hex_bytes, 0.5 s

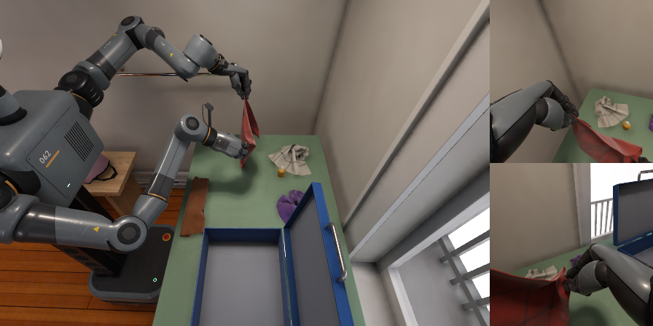R -13 619 614, 45 72 53, 76 0 -65, 0, tips 16 39 125, 24 51 125, 6 49 126, -13 47 121. L -16 494 745, 22 95 -20, -67 0 -75, 0, tips 14 -48 122, 24 -54 126, 6 -74 124, -15 -74 121. Base. Camera 825, -2 76 65, 100 2 0

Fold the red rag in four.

8D379875E953635650FFF8008008008008008008008008008008008006E170382A72C7DDAB0FFF800800800800800800800800800800800800800800800
